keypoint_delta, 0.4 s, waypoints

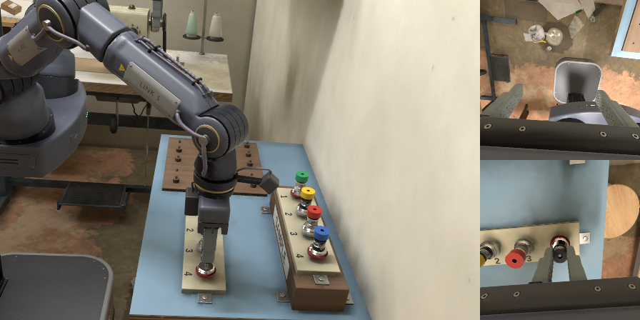R 3 535 695, 0 100 0, 6 0 -100, 19. L -201 327 1464, 0 100 0, 9 0 -100, 110. Base. Camera 1451, 5 46 89, 99 -11 0

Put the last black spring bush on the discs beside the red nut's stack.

R501511500500499495499499506 L500500500500500500500500500
